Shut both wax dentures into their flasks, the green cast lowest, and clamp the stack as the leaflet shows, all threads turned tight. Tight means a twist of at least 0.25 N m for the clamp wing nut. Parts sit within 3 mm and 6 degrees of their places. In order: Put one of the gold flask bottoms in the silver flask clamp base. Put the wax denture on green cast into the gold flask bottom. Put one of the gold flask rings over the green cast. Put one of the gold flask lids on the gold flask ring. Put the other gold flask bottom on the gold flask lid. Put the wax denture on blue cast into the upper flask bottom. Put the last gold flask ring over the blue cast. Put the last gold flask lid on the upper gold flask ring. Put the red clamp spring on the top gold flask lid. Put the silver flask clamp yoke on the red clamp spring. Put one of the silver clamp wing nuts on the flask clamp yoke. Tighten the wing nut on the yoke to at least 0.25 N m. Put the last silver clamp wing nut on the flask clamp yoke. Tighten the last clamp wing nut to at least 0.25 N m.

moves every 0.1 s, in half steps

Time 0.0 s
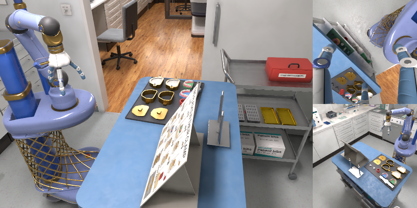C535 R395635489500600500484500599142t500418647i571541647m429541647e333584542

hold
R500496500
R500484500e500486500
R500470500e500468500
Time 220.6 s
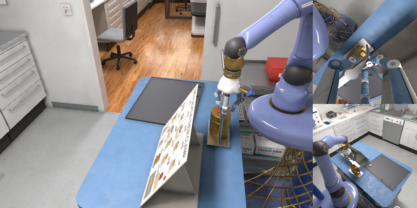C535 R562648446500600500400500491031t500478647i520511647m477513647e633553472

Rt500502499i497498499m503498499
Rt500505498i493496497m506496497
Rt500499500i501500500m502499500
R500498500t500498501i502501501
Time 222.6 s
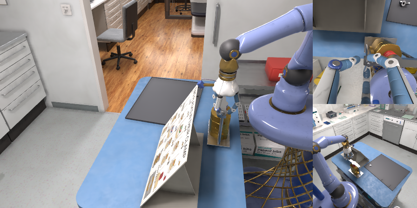C535 R557648443500600500569500572029t500479647i520502645m481518648e635560451

R497500505500562500500i496515501m505490497
R501500503500536500500i497518502m505488497
Ri497520502m505485497
Ri497521502m505482496
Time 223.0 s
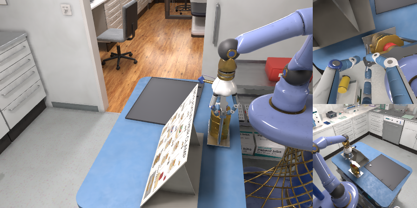C535 R557648444500600500587500549030t500479647i520500645m481522648e635562448

Ri497523502m505481496
R503500502502504501500i497524502m506480495
R502502504502516501500i497526502m506478495
R501502503500530500500i497527502m506477494
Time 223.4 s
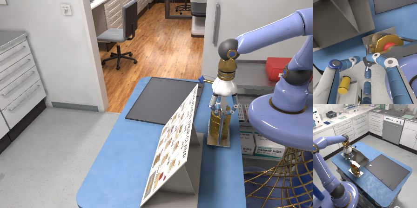C535 R557648444500600500589500546030t500479647i520501645m481521648e635562447

R501502503500536500500i497528502m507476494
R501502503500532500500i497530501m507475493
R502502504500522500500i497531501m507473492
Ri497533501m508472492
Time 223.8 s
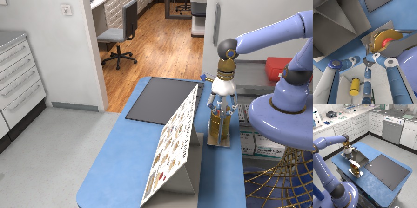C535 R556648444500600500596500528030t500479647i520501645m481521648e635564445

Ri497534501m508471491
Ri497536501m508469490
R503502499502500501500i497537501m509468490
R503502499502480501500i497538501m509467489
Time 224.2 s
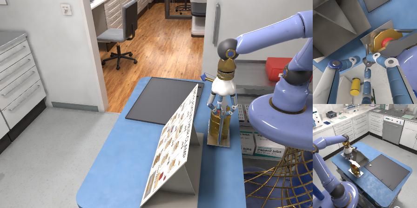C535 R556648444500600500596500529030t500479647i520501645m481520647e635564445

R504502498499460502500t500497500i499541500m507468489
R504502498499446502500i499542500m506469489
R504500498500440500500t500498500i499542499m506469488
R504496498500444500500i500539499m506469488
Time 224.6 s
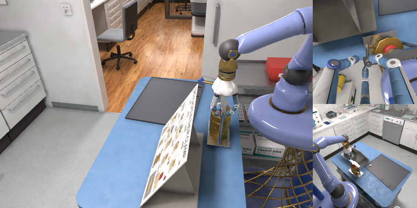C535 R557648443500600500578500562030t500476647i520509646m480512647e635561450

R506488499500452500500i500538498m506472488
R506472501500458500500
R504458500500464500500i500532498
R505454503500476500500i495517497m502499499
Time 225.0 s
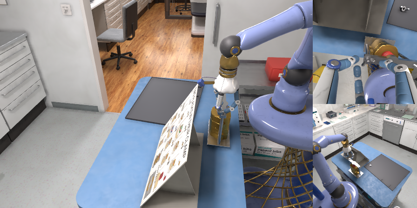C535 R558644443500600500554500584044t500476647i522540646m484486637e635558455

R503462499500486500500i498482501m495518509
R501478498i497476501m494522510
R500492500i499477501m495517507
Ri499487500m498511503
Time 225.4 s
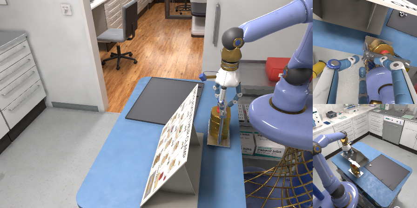C535 R558639443500600500548500588033t500476647i521519647m480506646e636557458

Ri500493499m500506501
R500498500
R500486504
R497472512500498500500
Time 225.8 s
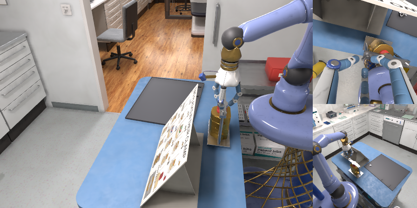C535 R558638443500600500548500588032t500476647i521512647m480512647e636557458

R491468537500486500500
R483472565500470500500
R478486590500446500500
R477498601500424500500
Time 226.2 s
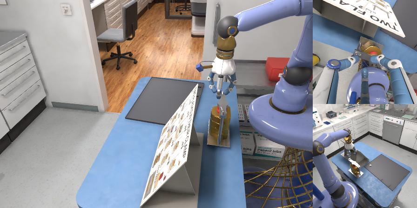C535 R555632455500600500528500596032t500476647i521512646m480512647e635554466

R476504603500408500500
R476504600500400500500
R476506596502398501500e475502518
R475510590502396501500
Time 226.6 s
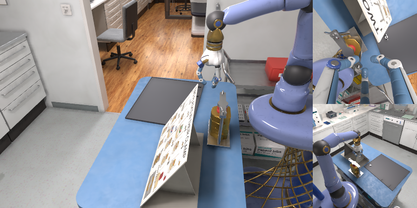C535 R551633474500600499469501595032t500476647i521512646m480512647e630553474

R469518580502396501500
R461528570502396501500
R453544553502396501500
R448558534502396501500
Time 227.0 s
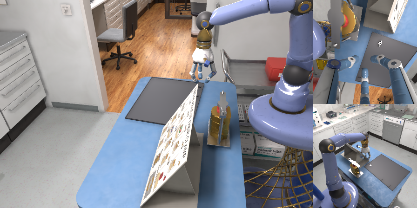C535 R544638490500600500413500549032t500476647i521512646m480512647e619556474

R444568515502396501500
R441576501502396501500
R437582492501400503500e427542493
R437586487499408502500
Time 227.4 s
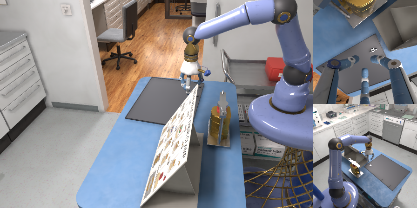C535 R530655493500600500405500469032t500476647i521512646m480512647e604564474

R445592487499424502500
R454594490501442503500
R472582492501468503500
R485568493
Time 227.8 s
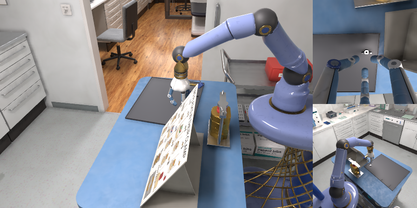C535 R521674491501600500426500433032t500476647i521512646m480512647e591573474

R495546497
R498528499
R500512500
R501504498
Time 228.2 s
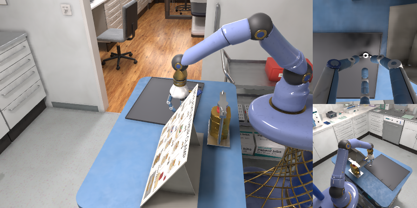C535 R520681491500600500426500432032t500476647i521512646m480512647e588576474

hold
hold
hold
R497510498
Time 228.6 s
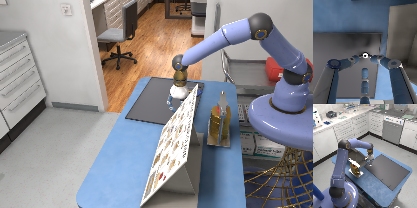C535 R520681491500600500426500433032t500476647i521512646m480512647e589576474

R495522497
R497534498
R498540499
R500536500
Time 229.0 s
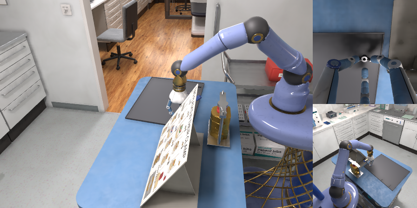C535 R520689490500600500426500433032t500476647i521512646m480512647e586579473

R500526500
R502518501
R500514500
hold
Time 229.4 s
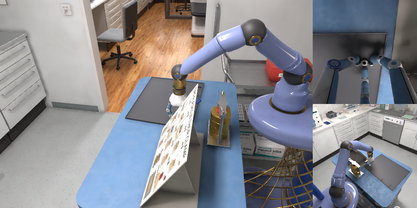C535 R520693490500600500426500433032t500476647i521512646m480512647e584581474

R500504500
Rt500503500i498499500m503498500e500502493
Rt500505500i496498500m504497500
Rt500505500m505497500
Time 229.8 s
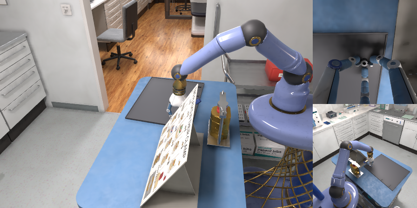C535 R520692490500600500426500433027t500478647i519511647m482510647e584581473

Rt500506500i496497500m505497500
Rt500506500i496497500m505497500
Rt500507499i496497500m505497500
Rt500508499i496498500m505497500
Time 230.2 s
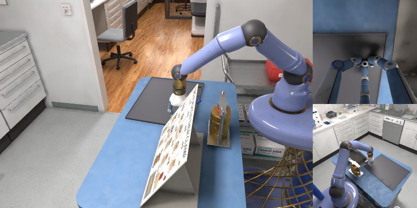C535 R520692490500600500426500433018t500482648i515508647m486508647e584581473

Rt500508499i499500500m501500499
Rt500503498i496499498m504498498
Rt500505497i492497496m509495495
Rt500507496i489495495m513492494
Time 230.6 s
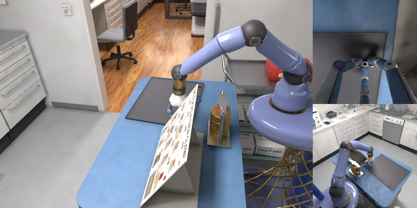C535 R520692490500600500426500433015t500485647i514507646m486507647e584581473

Ri491496496m511494495
hold
Ri492498496
Rm511495494
R503500499
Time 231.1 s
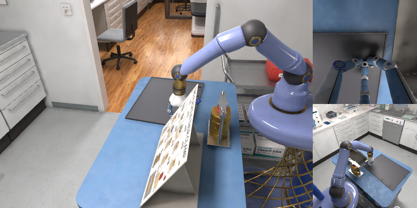C535 R519692490499600500426500433013t500485647i513506646m487507647e584581473

R503492499
R500482500
R500466500
R500448500
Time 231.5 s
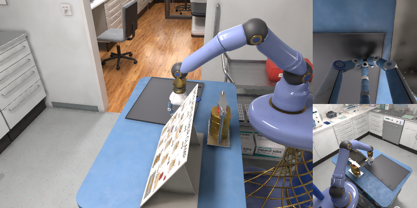C535 R520689490500600500426500433013t500486647i513507646m487507647e585580473

R500424500500502500500
R502406501i491499496
R502394501
R502390501e536468503
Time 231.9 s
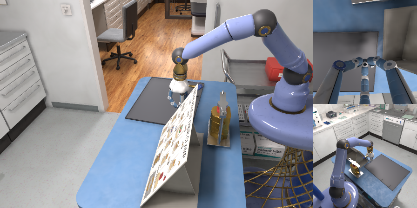C535 R520670490499600500426499433013t500486646i513507646m487508647e592572474

R503390499e531472503
R508390498e534472507
R524394499e541468509
R541404495501492498500
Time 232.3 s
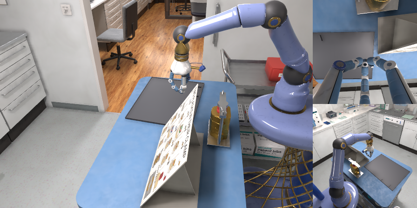C535 R522648490499600500426499433013t500486646i513507646m487508647e601565475

R560424490501458498500
R570448489499420497500
R569472491499400497500
R566486492501394498500
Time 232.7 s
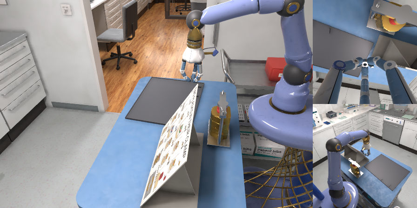C535 R535636488499600500464499407013t500486646i513507646m487508647e615557480

R562494491501392498500
R560496490501394498500
R557498491501394498500
R559498492501394498500t500505498i491499497m512494494
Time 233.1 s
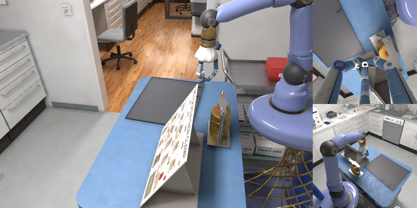C535 R548635486499600500540501408013t500486646i513507646m487508647e628552486

R562496491501394498500
R567500490501396498500
R570510489499412497500
R566520489499434497500
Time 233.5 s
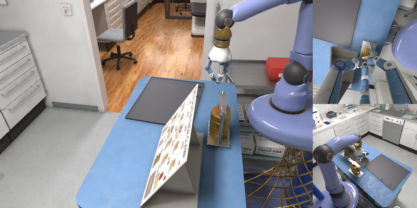C535 R561635484499600500590501457014t500486646i513508646m487508647e640550490

R542526493501462498500
R521524497
R506516499
R503508499
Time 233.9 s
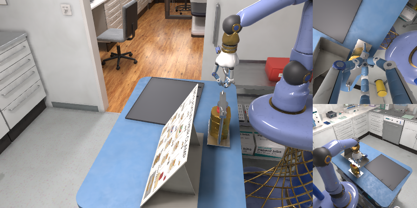C535 R567640483500600500596501473014t500486646i513508646m487508647e644550492

R500504500
hold
hold
hold
R498502499
